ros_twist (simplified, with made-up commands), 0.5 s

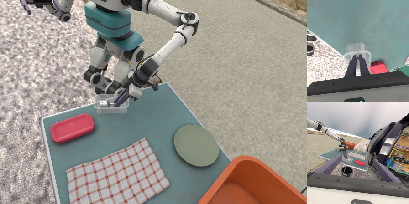R 397 -47 287, 33 94 -7, 94 -32 12, 128. L 448 450 41, 34 -38 -86, 74 68 0, 13. Camera 858 840 708, -60 -29 -74, -57 81 14

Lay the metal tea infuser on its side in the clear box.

right_twist: {linear: {x: 0.000, y: 0.000, z: 0.000}, angular: {x: 0.00, y: 0.00, z: 0.00}}
right_gripper: {position: 0.128}
left_twist: {linear: {x: 0.000, y: -0.001, z: -0.010}, angular: {x: 0.00, y: 0.00, z: 0.00}}
left_gripper: {position: 0.023}
